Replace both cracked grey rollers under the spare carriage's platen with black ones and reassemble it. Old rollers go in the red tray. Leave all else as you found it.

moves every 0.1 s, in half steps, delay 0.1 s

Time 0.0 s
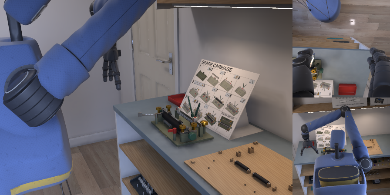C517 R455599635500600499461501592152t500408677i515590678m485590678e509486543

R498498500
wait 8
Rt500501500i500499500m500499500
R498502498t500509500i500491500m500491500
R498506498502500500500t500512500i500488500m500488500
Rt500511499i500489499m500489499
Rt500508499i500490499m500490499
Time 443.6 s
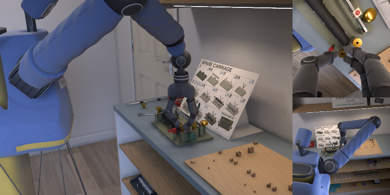C517 R532625558500600500593500463013t500481676i515517678m485517678e489496468

R499498504500578500500m500495498e505514493
R499498504500596500500m500494498
R501496504500598500500
R501498504500600500500t500508497i500493498e507518491
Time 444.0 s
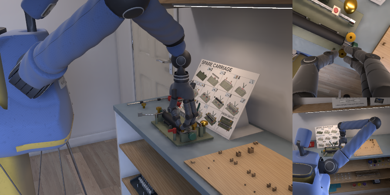C517 R533625559500600500554500416013t500481676i515517678m485517678e490499466

R500498502500600500500m500493498
R500498502500600500500m500494498e505516495
R500498502500600500500
R500496502500598500500t500507497i500494498m500495498e503514493
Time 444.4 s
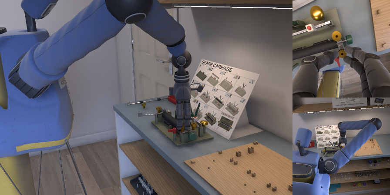C517 R533625559500600500494500400013t500481676i515517678m485517678e491500465

R500498500500600500500
R500498500500600500500t500506498
R500498500500598500500e505516493
R500498500500598502500t500508498m500494498
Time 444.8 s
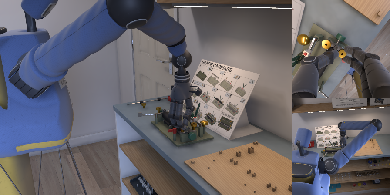C517 R533625559500600500424501435013t500481676i515517678m485517678e492504464

R500496500500600502500e503514493
R500498498500600500500
R498498498498598500500e503514493
R498498498500598500500t500505498i500495498m500495498
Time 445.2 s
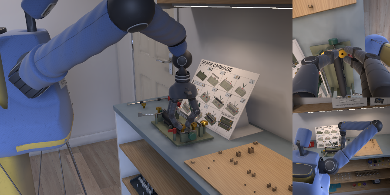C517 R534625558500600500400500500013t500482677i515517678m485517678e492506463

R498498500500600502500t500504498i500496498m500496498e501514492
R496498499500600502500t500503498
R496496501500598500500i500496499m500497499
R496496501500598500500t500506497i500494498m500495498e503514492
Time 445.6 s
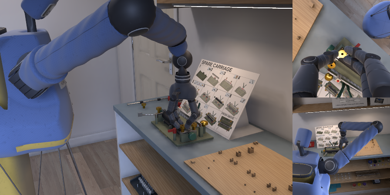C517 R533625558500600500420500559014t500481676i515517678m485517678e492508462

R496498501500598500500t500510496i500492497m500492497
R496498501500598502500t500510496i500491497e501512494
R496496501500600502500
R496496501500600500500e501512494
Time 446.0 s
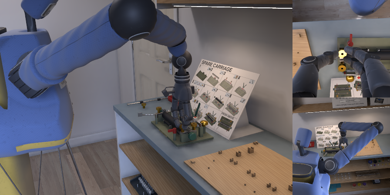C517 R533625558500600500486500599013t500482676i515517678m485517677e493511460

R494498503500600500500
R494496503500598500500e501512494
R496498503500598502500
R496498503500598502500e501512496
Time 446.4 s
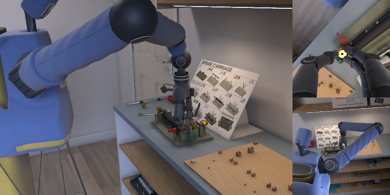C517 R533625558500600500555500584012t500482676i515517678m485516677e494513460

R496498503500598500500t500507498i500494498m500495499
R497496505500600500500t500502499i500498499m500499499
R497496505500600500500t500499500i500501500m500501500e503514493
R496498503500574500500t500498500i500502500m500502500
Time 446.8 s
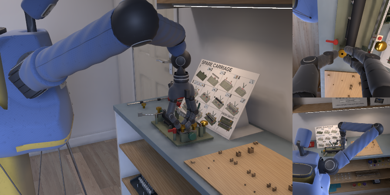C517 R532625558500600500596500527015t500480676i515518678m485517677e494515459

R496498503500536500500t500497500i500504500m500504500
hold
Ri500503500
Ri500503500m500502500
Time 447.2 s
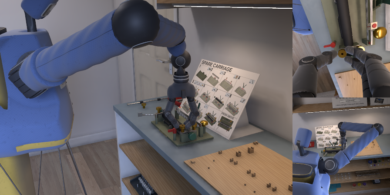C517 R532625558500600500599500512021t500478676i515521678m485521677e494515459

R498496500500474500500t500499500i500502500
R498494500500436498500e496494499
R500492500500410498500t500498501m500501501
R500492500500400500500e494490499
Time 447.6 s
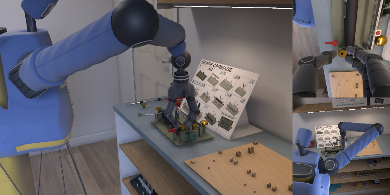C517 R532625558500600500592500540023t500477676i515523678m485522677e494515459

R500494500500400500500e494492499
R500494500500400498500
R500496500500402498500e498496500
R500498500498402498500
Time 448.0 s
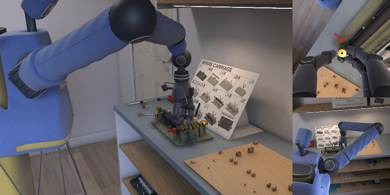C517 R533624558500600500543500590025t500475677i515523678m485523678e493512459

R500498502498400500500e498492502
R500496502500400500500
R501496504500400500500e496492501
R498496502500402498500
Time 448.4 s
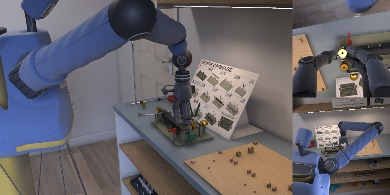C517 R533624557500600500464500593025t500475677i515523678m485523678e492510461

R499498504500402498500e499490504
R499498504500402498500
R501496504500400500500
R499498504500402500500e499492504
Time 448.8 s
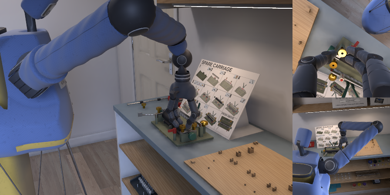C517 R534624558500600500412500547025t500475677i515523678m485523678e492508462

R499498504500400498500
R497496505500400498500
R496496503500402498500e496492503
R498498502500402498500
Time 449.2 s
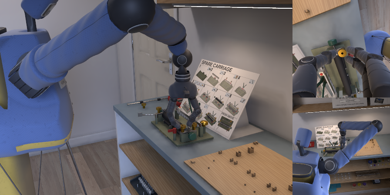C517 R534624558500600500401500486025t500475677i515523678m485523678e492506463

R497500505500400498500e497490505
R497500505500400500500t500505500i500496500m500495500
R497500505500402500500t500506500i500495500m500494500
R496502503500402498500t500506500i500495500e499494504
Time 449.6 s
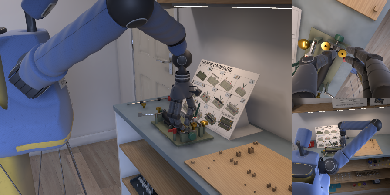C517 R533625559500600500434500425021t500478677i515522678m485521679e492503464

R496500503500426498500t500502499i500499499m500498499
R496498503500464500500t500505497i500497498m500496498
Rt500508496i500495498m500494497
Rt500509496i500493497m500493497
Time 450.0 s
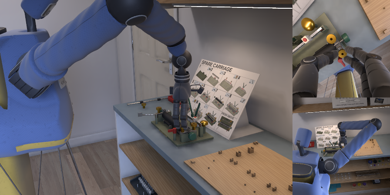C517 R533625559500600500472500404014t500481676i515518677m485518678e491502465

Rt500508497i500494498m500494498
R498496500500524498500t500509497i500494498m500493498
R500496500500564500500e501510494
R500496500500592500500t500506498i500496499m500495498
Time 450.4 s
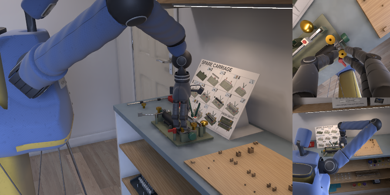C517 R533625559500600500453500412013t500482676i515517677m485517678e491502465

R500498500500600500500t500508497i500496499m500494498
R500498500500600500500t500509496i500495498m500492497e505518493
R500496498500598502500i500494498
R498496498500598502500e501512494
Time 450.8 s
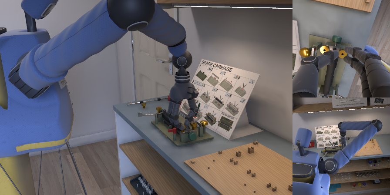C517 R534625559500600500406500465013t500482675i515517677m485518678e492505463

R498498498500598500500t500509497
R498496500498600500500
R496498499500600500500e503516493
R496498501500600502500
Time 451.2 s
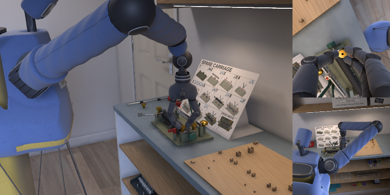C517 R534626558500600500406500535013t500482676i515517677m485518678e493508462

R496496501500598502500e501514492
R496498501500598500500
R496498501500600500500e501514492
R496498501500600500500
